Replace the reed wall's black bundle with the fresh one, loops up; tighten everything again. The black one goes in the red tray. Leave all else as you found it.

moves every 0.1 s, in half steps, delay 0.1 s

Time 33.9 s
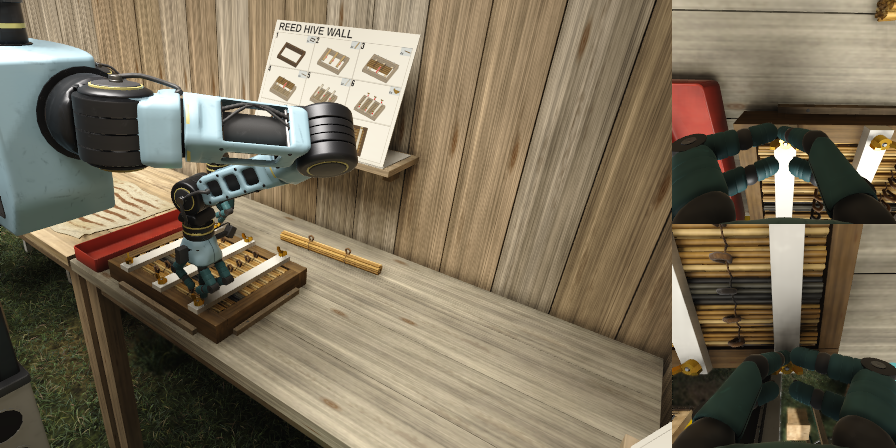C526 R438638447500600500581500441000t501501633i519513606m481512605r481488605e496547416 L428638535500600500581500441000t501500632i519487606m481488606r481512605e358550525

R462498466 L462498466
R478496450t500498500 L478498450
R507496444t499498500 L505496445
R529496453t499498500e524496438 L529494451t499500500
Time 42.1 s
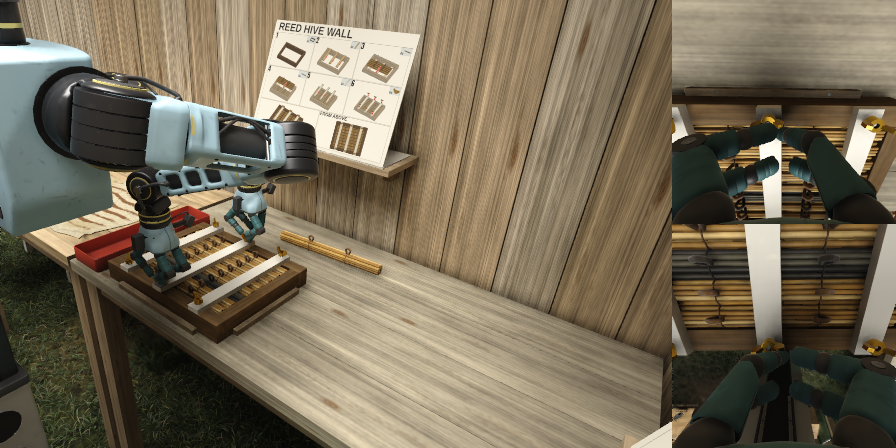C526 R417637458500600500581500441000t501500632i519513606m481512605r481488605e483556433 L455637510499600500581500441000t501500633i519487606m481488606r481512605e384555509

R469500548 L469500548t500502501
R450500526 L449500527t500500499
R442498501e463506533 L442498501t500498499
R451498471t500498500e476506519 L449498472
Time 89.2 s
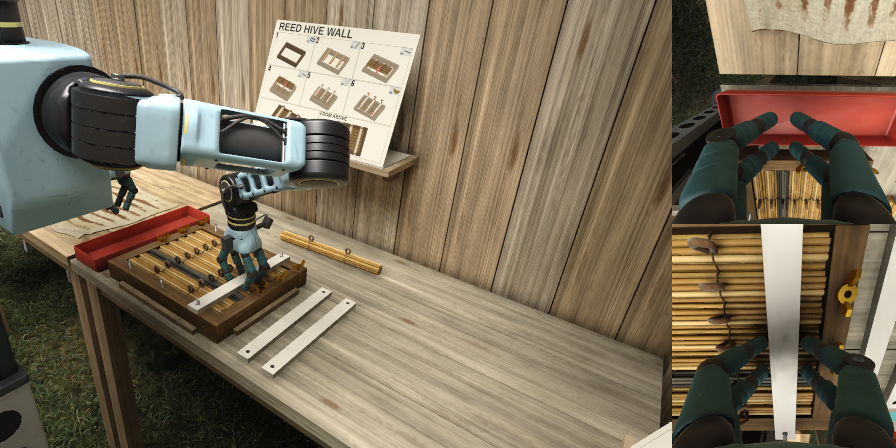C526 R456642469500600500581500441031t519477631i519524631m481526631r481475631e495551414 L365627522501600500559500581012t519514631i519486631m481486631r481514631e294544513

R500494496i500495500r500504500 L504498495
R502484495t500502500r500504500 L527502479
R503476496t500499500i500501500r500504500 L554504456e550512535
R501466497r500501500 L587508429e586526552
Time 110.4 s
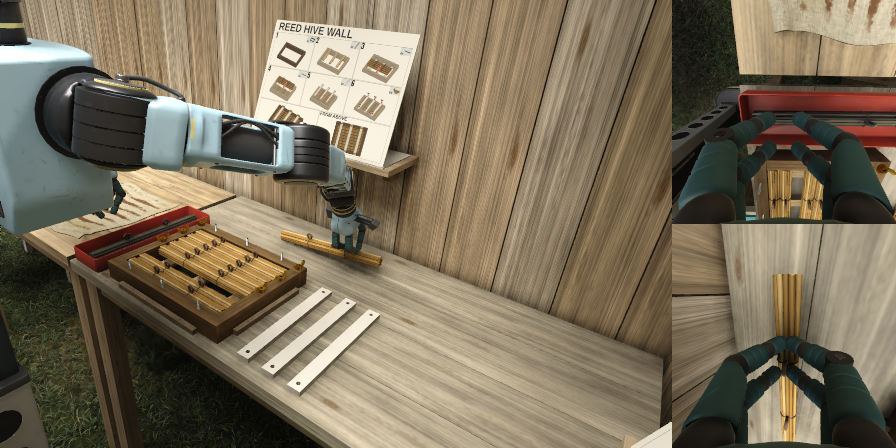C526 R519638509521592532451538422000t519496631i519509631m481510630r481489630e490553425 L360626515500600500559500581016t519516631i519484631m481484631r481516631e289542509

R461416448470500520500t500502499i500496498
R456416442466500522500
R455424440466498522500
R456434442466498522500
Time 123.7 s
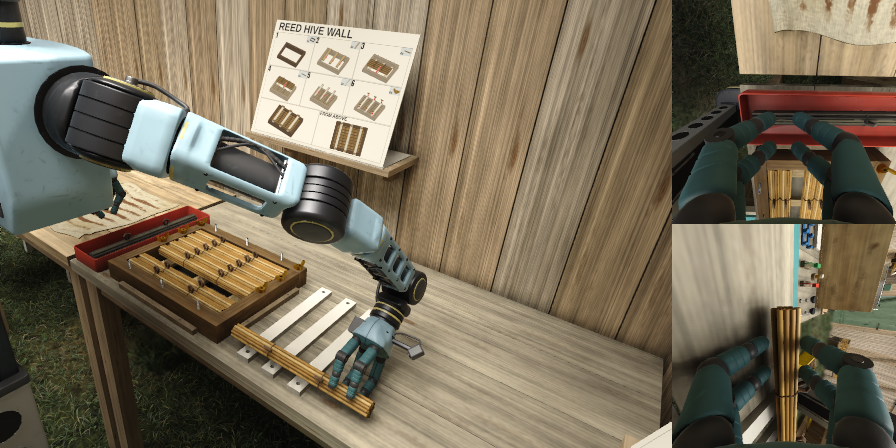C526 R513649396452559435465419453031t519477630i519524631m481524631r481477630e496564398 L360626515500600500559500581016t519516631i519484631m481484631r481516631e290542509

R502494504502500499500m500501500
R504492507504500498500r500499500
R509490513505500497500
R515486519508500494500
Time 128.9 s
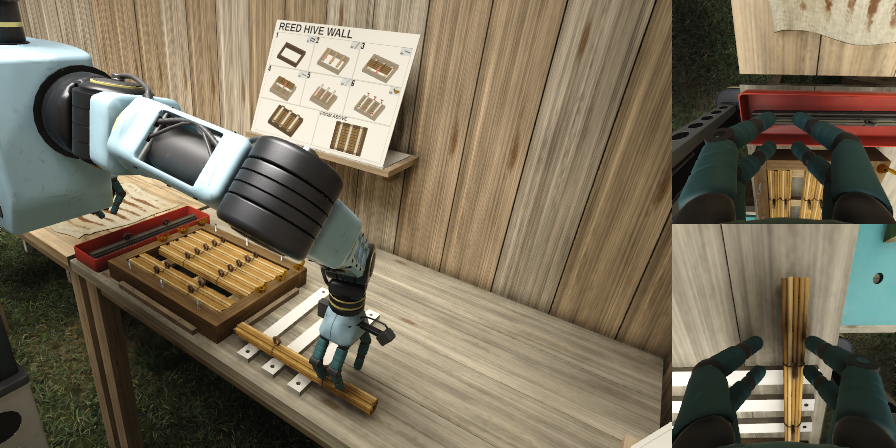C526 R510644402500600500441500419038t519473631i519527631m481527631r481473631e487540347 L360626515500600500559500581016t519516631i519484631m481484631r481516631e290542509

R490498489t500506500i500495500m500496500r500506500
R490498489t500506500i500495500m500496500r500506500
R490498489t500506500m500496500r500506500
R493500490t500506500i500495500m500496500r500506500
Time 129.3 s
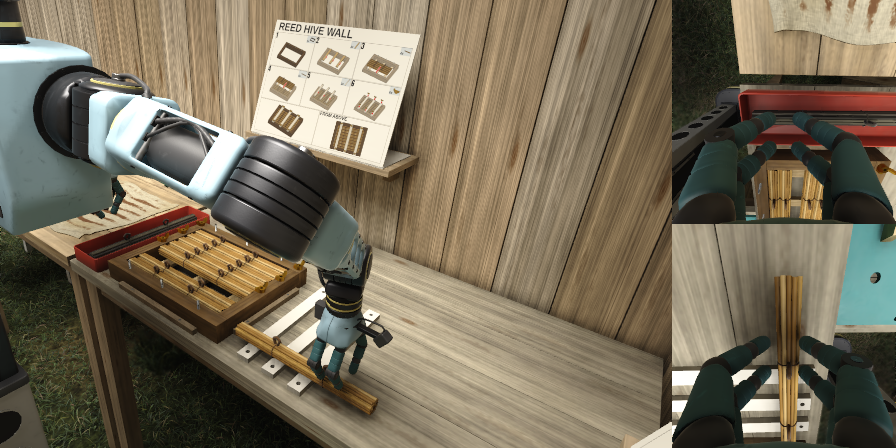C526 R508643401500600500441500419026t519480631i519522631m481523631r481479631e486540346 L360626515500600500559500581016t519516631i519484631m481484631r481516631e290542509

Rt500506500i500495500m500496500r500506500
R495500496t500506500m500496500r500506500
Rt500506500i500496500m500496500r500506500
Rt500506500i500496501m500496501r500506500
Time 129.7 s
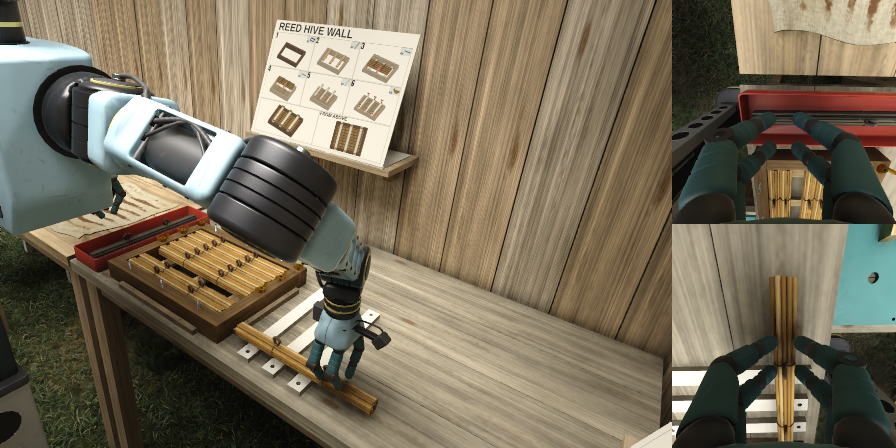C526 R508644400500600500441500419014t519487631i519517631m481518631r481486631e485540345 L360626515500600500559500581016t519516631i519484631m481484631r481516631e290542509

Rt500506500i500496501m500496501r500506500
Rt500506500i500495500m500495500r500506500
R499498498t500505500i500494500m500494500r500506500
R499494498i500494500m500494500r500505500
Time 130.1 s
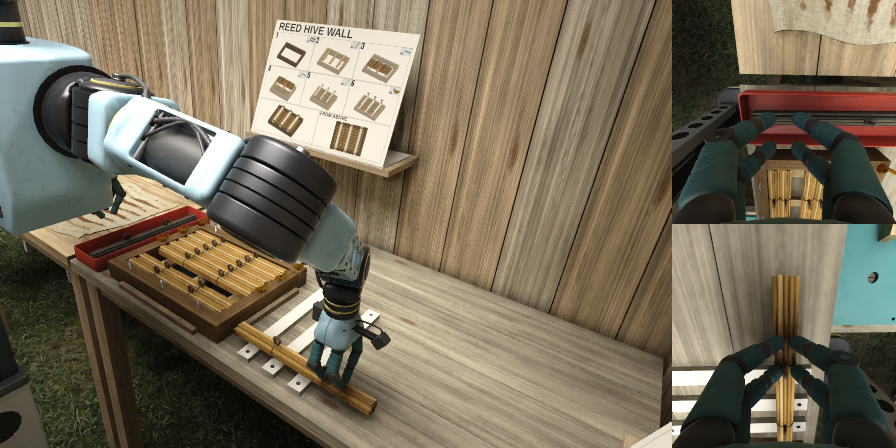C526 R508644400500600500441500419001t519494632i519512631m481513631r481492631e485540345 L360626515500600500559500581016t519516631i519484631m481484631r481516631e290542509

R499488498i500494500m500494500
R497476499i500494499m500500499r500501499
R497464499t500505498i500493497m500493497r500508496
R497448499t500508496i500491495m500489495r500512494
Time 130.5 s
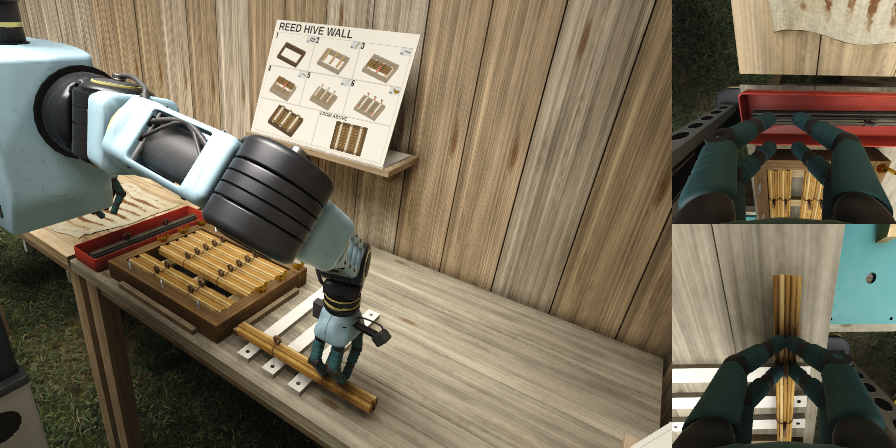C526 R508640400500600500441500419000t519495632i519508632m481512632r481493632e484539344 L360626515500600500559500581016t519516631i519484631m481484631r481516631e290542509

R499434498t500516491i500478487m500476487r500524486
R500420500t500524484i500466475m500463475r500536473
R500412500t500527481i500462470m500460470r500539468e466496470
R497414499e467500472
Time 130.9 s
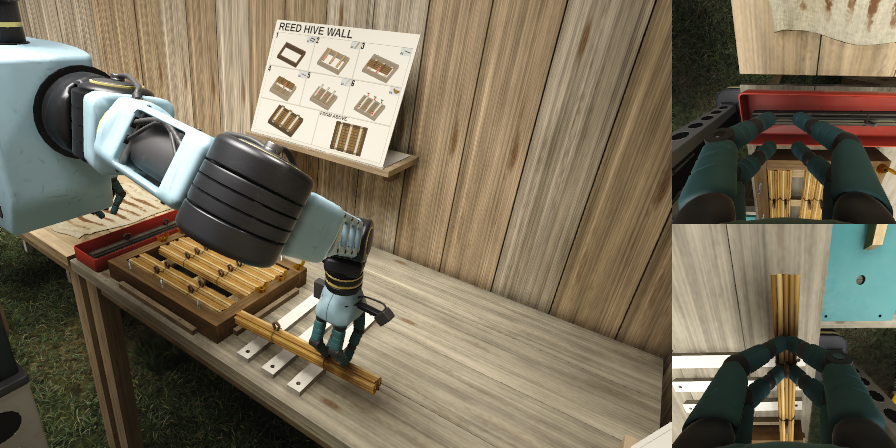C526 R508628400500600500441500419000t519498630i519507631m481510631r481495631e479538339 L360626515500600500559500581016t519516631i519484631m481484631r481516631e290542509

R497424499t500525482e471504475
R497448499e484502486
hold
hold
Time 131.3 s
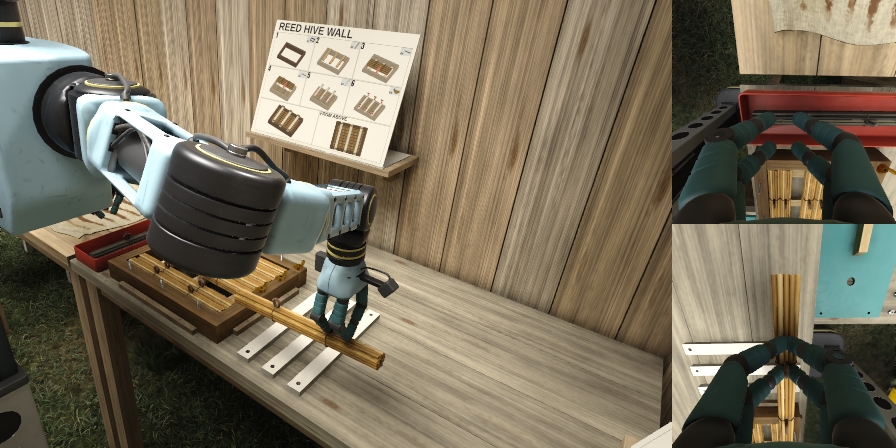C526 R508618400500600500441500419000t519498630i519507631m481510631r481495631e475538335 L360626515500600500559500581016t519516631i519484631m481484631r481516631e290542509

R499498498
Rt499520487i500469478m500467478r500533476
Rt499514491i500477485m500474485r500526484
R484498513t500508496i500486492m500483492r500517491
R462498536t500501499i500496498m500492497r500508497
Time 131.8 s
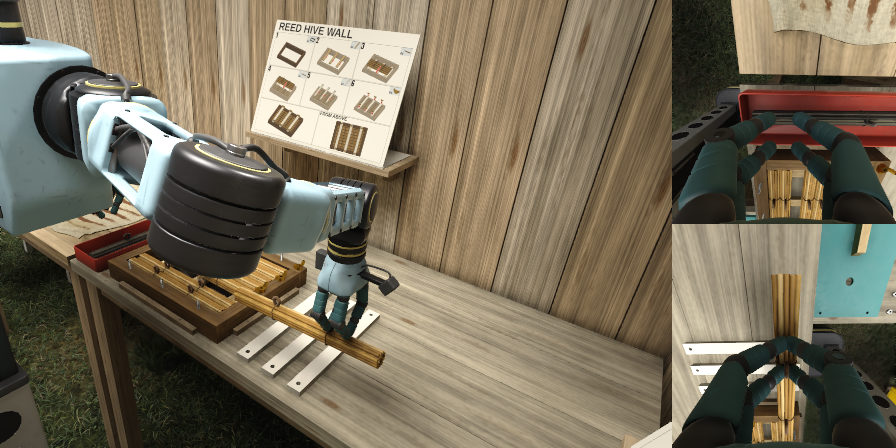C526 R508618400500600500441500419000t518498630i519507630m481511631r481495631e475538336 L360626515500600500559500581016t519516631i519484631m481484631r481516631e290542509

R433498567t500499500i500499499m500495498r500506498
R407500594i500499499m500494498
R390500612t500500499
R382500619
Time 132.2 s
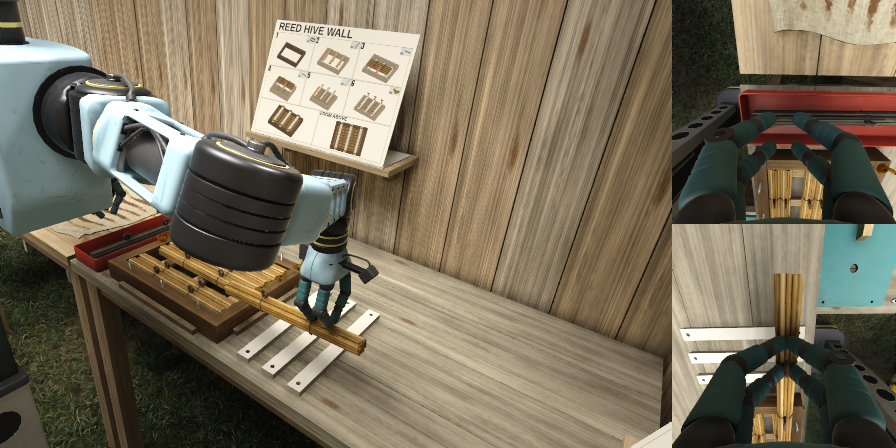C526 R496618412500600499441500419000t519495630i519509630m481512632r481494632e483539343 L360626515500600500559500581016t519516631i519484631m481484631r481516631e290542509

R380498620t500501499
R380498620
R377498619e572514663
R378498621e556514680
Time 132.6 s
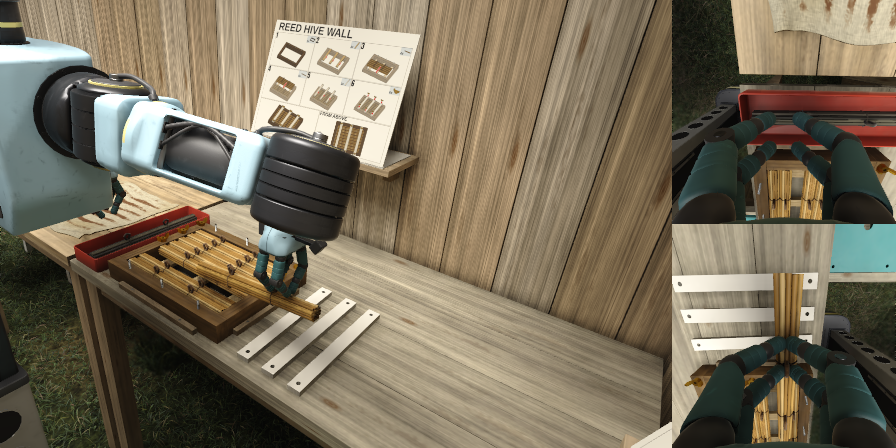C526 R477618432501600499441500419000t519495630i519509630m481512632r481494632e497542365 L360626515500600500559500581016t519516631i519484631m481484631r481516631e290542509

R380498620t500502500i500498499e536514689
R380498620e511518693
R382500616e490518684
R389504608t500507497i500491496m500486494r500513493e472522666
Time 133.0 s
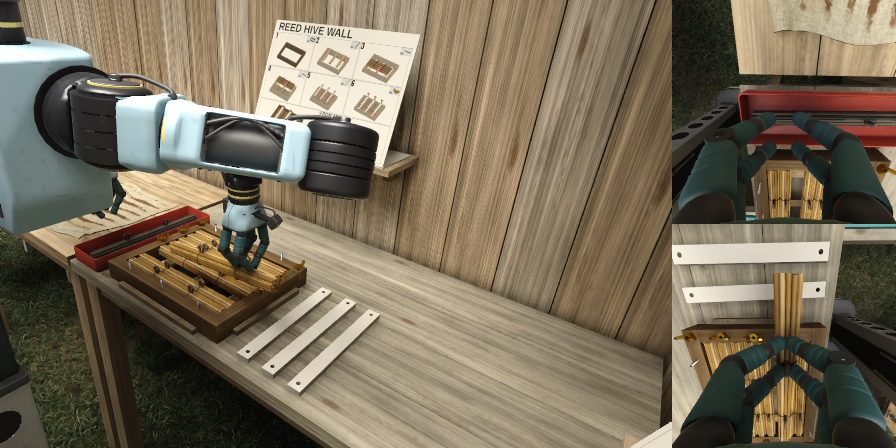C526 R456618452501600499441499419000t519495630i519509630m481512632r481494632e501544398 L360626515500600500559500581016t519516631i519484631m481484631r481516631e290542509

R411516585t500517490i500475485m500471483r500528482e466522629
R442536553t500525482i500464472m500460470r500539468
R473542526t500525482i500463471m500460469r500539467
R490530507t500524483i500464472m500460470
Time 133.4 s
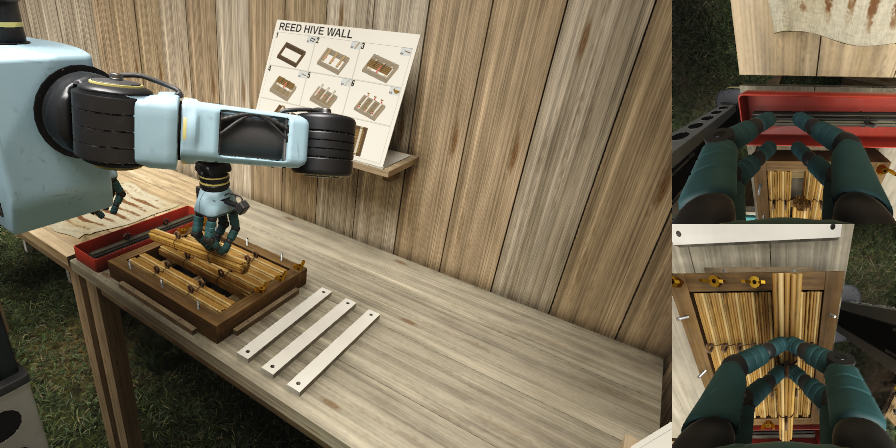C526 R442622466501600499441499419000t519498629i519507629m481511631r481495631e495548416 L360626515500600500559500581016t519516631i519484631m481484631r481516631e290542509

R500514500t500524484
Rr500538468
Ri500463472m500461470
hold
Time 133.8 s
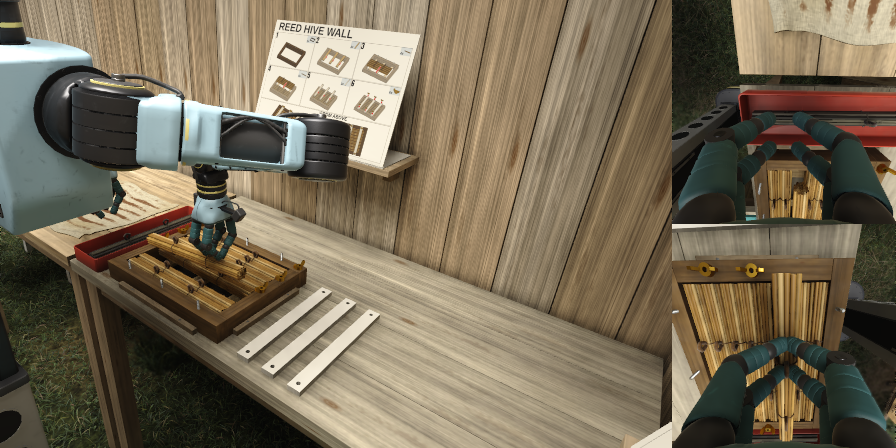C526 R442625467500600500441500419000t519498629i519508629m481511631r481495631e495549416 L360626515500600500559500581016t519516631i519484631m481484631r481516631e290542509

Rt500522486i500466476m500463474r500536472
Rt500516490i500474483m500470481r500529479
Rt500510494i500482490m500478488r500521487
R503500496t500503498i500492496m500487494r500513493
Rt500498501i500500499m500495498r500505498
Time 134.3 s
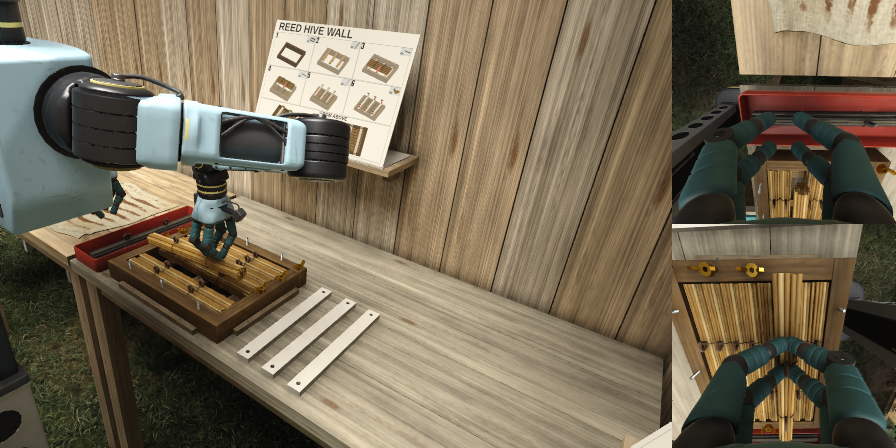C526 R442625467500600500441500419000t519497629i519508629m481511631r481495631e495549416 L360626515500600500559500581016t519516631i519484631m481484631r481516631e290542509

hold
Rt500499500m500494498
R499498498t500510494i500484492m500479490r500521488
Rt500520487i500470480m500465478r500534475
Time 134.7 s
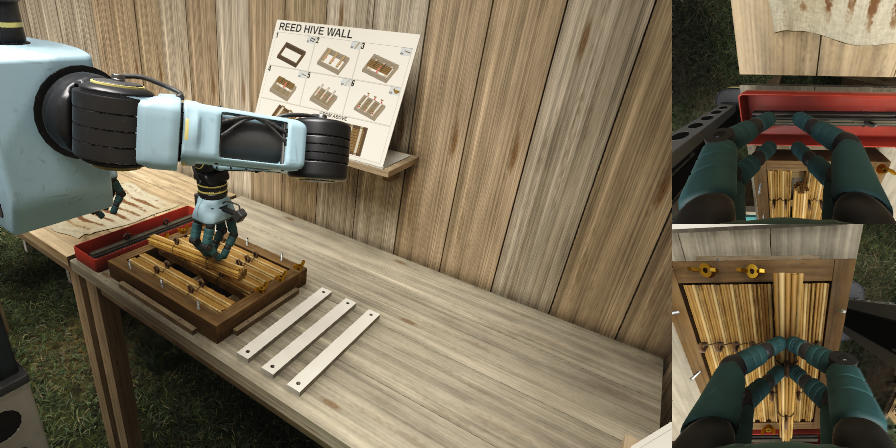C526 R442625467500600500441500419000t519495630i519509629m481512631r481494632e495549416 L360626515500600500559500581016t519516631i519484631m481484631r481516631e290542509

Rt500525483i500464473m500459470r500539467
Rm500460470
hold
Rm500461470
Rt500524485i500465474
hold
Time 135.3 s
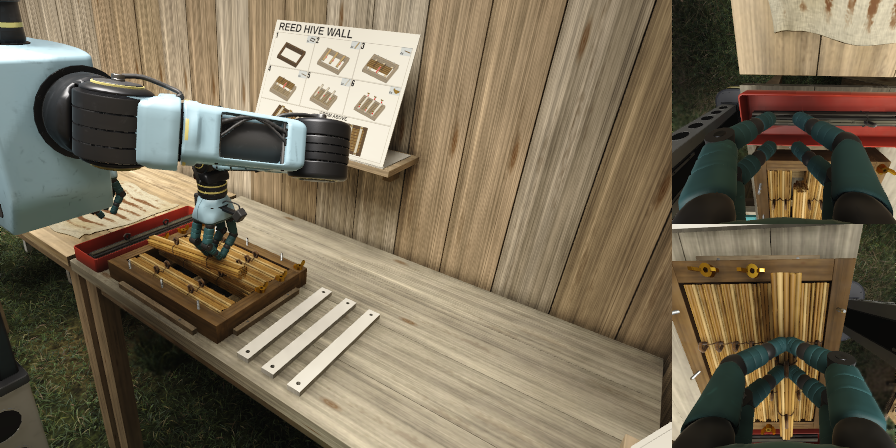C526 R442625467500600500441500419000t519498628i519507628m481510631r481495631e495549416 L360626515500600500559500581016t519516631i519484631m481484631r481516631e290542509

hold
R496510497498500496500t500522485i500467476m500463473r500536471
R495520498496500493500t500516491i500474484m500470482r500530480
R495530498496500493500t500510494i500483490m500478488r500522487
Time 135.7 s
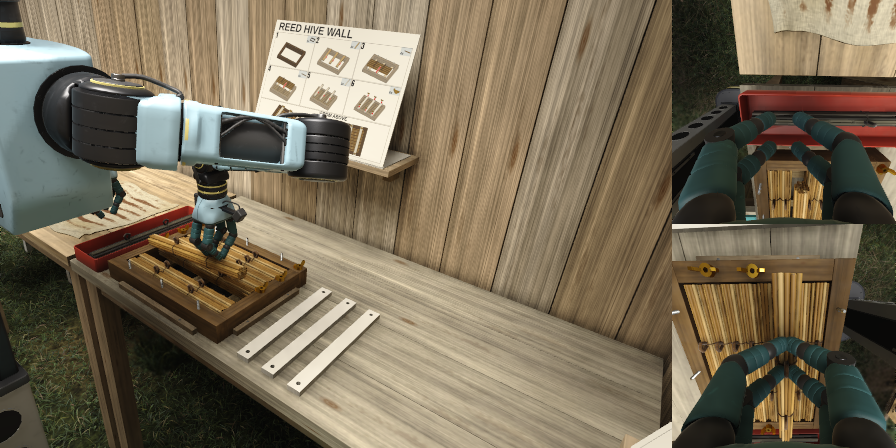C526 R442626467501600499441500419000t519498629i519507629m481510631r481495631e494550417 L360626515500600500559500581016t519516631i519484631m481484631r481516631e290542509

R497532499497500495500t500503498i500492496m500487494r500513493
R499532498498500496500t500505498i500491496r500514493
R497528499t500516491i500476485m500472483r500528481
R497526499t500525483i500464473m500460470r500539467
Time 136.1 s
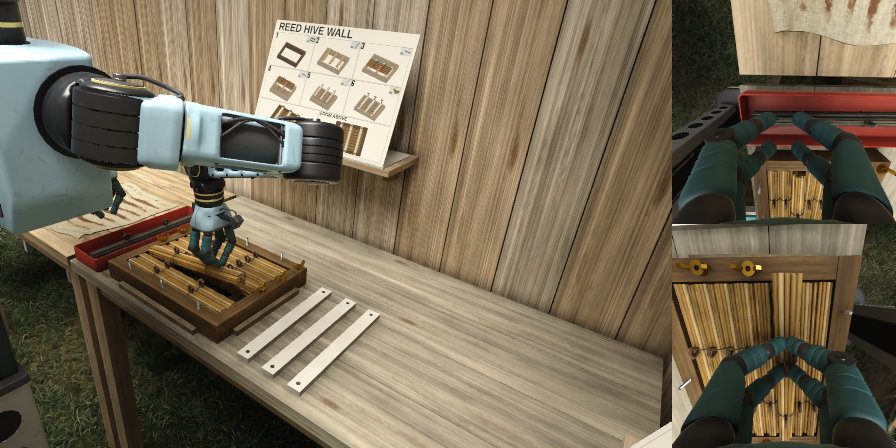C526 R441631467504600497441500419000t519496629i519508629m481511631r481494631e493553420 L360626515500600500559500581016t519516631i519484631m481484631r481516631e290542509

R496526500
R496526500501500502500
R497526499504500503500t500524484r500538468
R500524496505500504500i500464473
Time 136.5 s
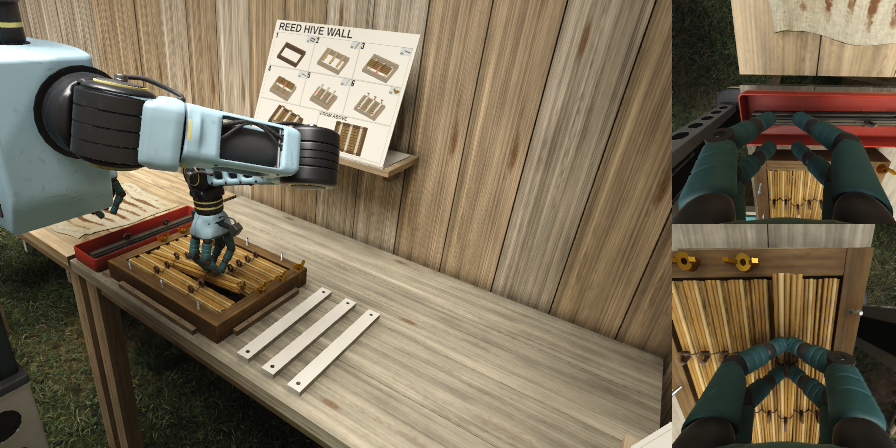C526 R440636467504600497441500419000t519498629i519507629m481510631r481495631e491555421 L360626515500600500559500581016t519516631i519484631m481484631r481516631e290542509

R503522494505500504500
R504520495505500504500t500525484i500463473
R503520494503500505500
R503518494i500463472
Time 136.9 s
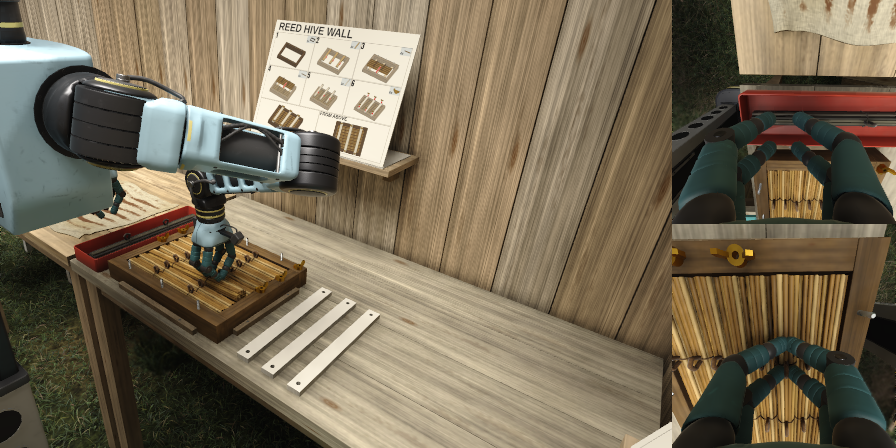C526 R441640467502600499441500419000t519498629i519507630m481510631r481495631e492557418 L360626515500600500559500581016t519516631i519484631m481484631r481516631e290542509

R503516494t500520488i500470479m500467478r500533476
R502512495t500514492i500477486m500474485r500526484
Rt500507496i500487493m500483492r500517491
Rt500501499i500497498m500492497r500508496
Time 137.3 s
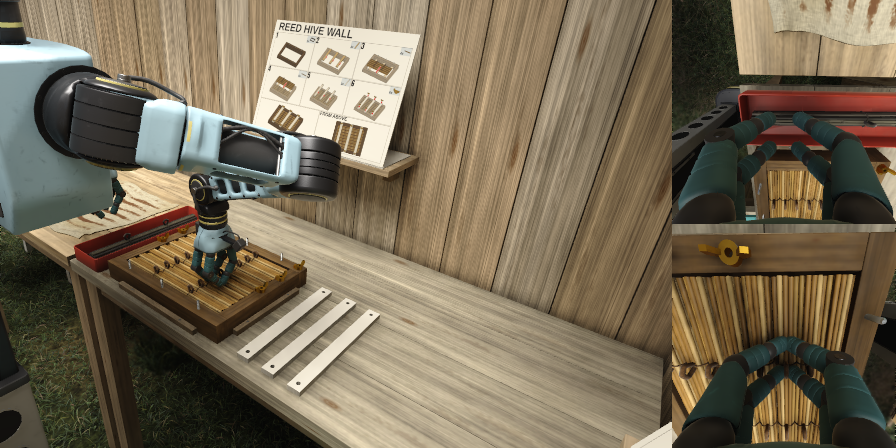C526 R441642467500600500441500419000t519498630i519508630m481510631r481495631e492558417 L360626515500600500559500581016t519516631i519484631m481484631r481516631e290542509

Rt500499500i500500499m500495498r500506498
hold
hold
Rt500499500i500499500m500495499r500506498
Rt500494500i500503500m500499499r500501498
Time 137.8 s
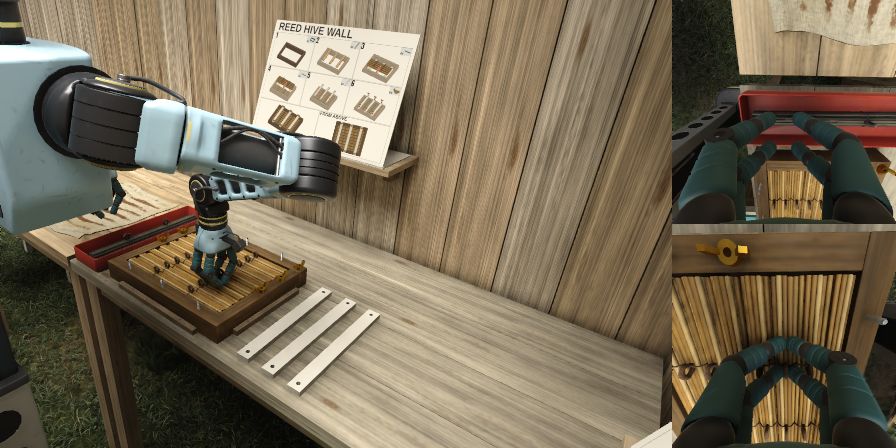C526 R441642467500600500441500419000t519495630i519510630m481511631r481493632e492558417 L360626515500600500559500581016t519516631i519484631m481484631r481516631e290542509

Rt500489501i500507501m500502500r500495499
R501500497t500489501m500503500r500493499
Rt500493501m500503500r500494500
Rt500498500i500502501m500504501r500495500
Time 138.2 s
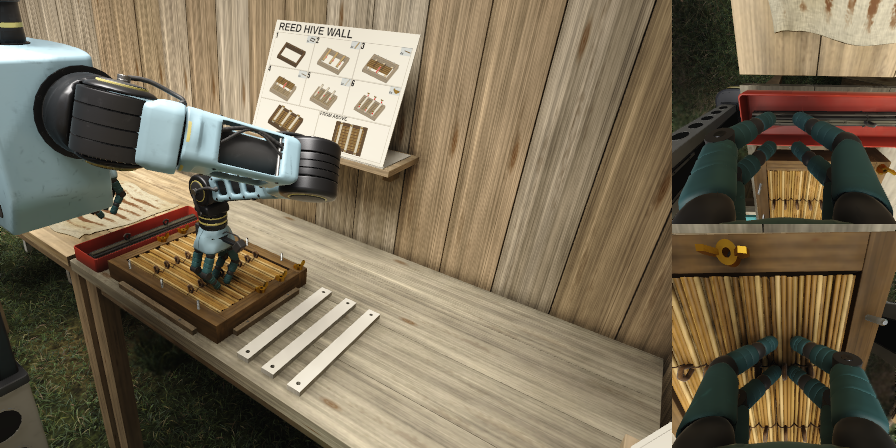C526 R441642467500600500441500419015t519484631i519515631m481512631r481488631e492558417 L360626515500600500559500581016t519516631i519484631m481484631r481516631e290542509

R501496497i500500501
R501492497t500501500i500499500m500503501r500497500
R501482497m500503501r500499500
R501468497t500501500r500501500
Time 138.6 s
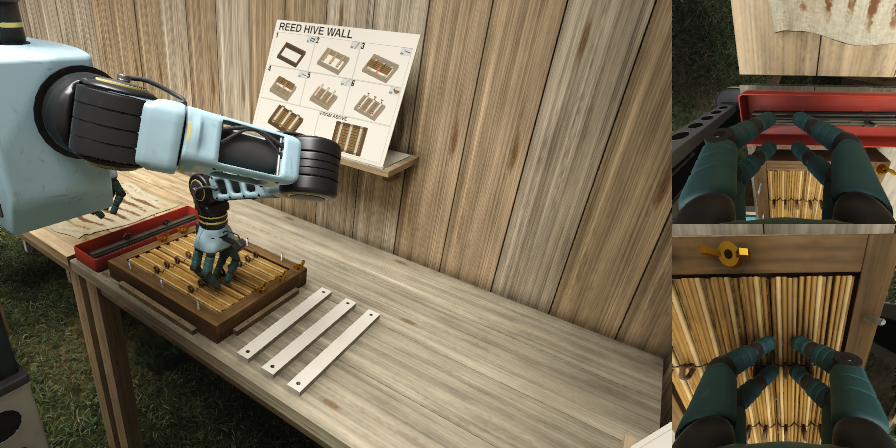C526 R442641467500600500441500419015t519485631i519515631m481515631r481484631e492557417 L360626515500600500559500581016t519516631i519484631m481484631r481516631e290542509

R499466498m500500499
Rt500501500i500499500m500499500
hold
Rm500499500
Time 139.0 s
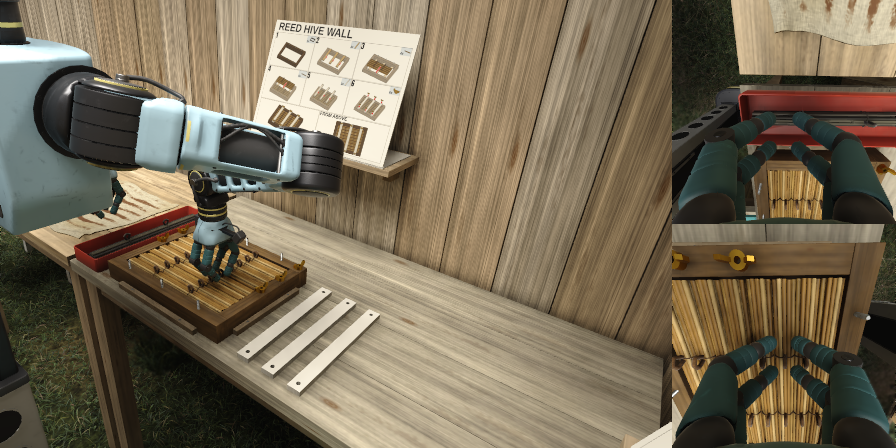C526 R441637467500600500441500419013t519486631i519514631m481514631r481486631e493556417 L360626515500600500559500581016t519516631i519484631m481484631r481516631e290542509

R501498497
hold
R503496496t500494500i500506500m500506500r500494500
R518486491t500485500i500515500m500516500r500485500
R538476482500496500500m500515500e520472469
R566478470500470500500
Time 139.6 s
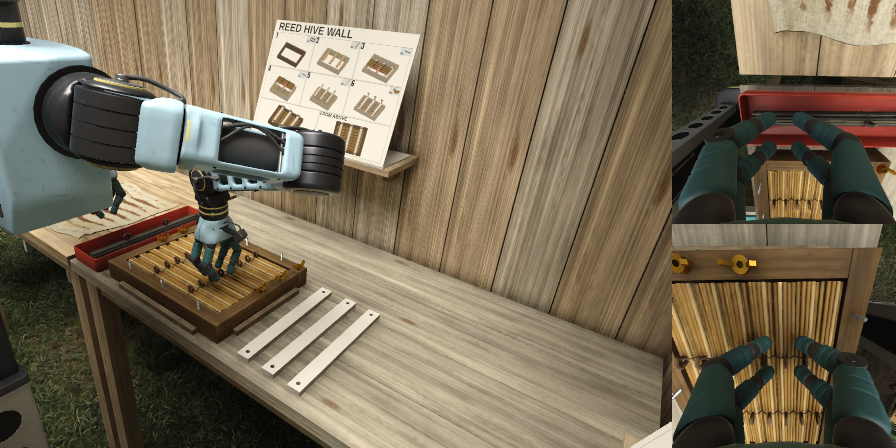C526 R444635466500600500441500419035t519474631i519525631m481525631r481475631e495554415 L360626515500600500559500581016t519516631i519484631m481484631r481516631e290542509

R585486460500438500500r500495500
R598494455500410500500
R602498453500396500500
R602500453500390500500
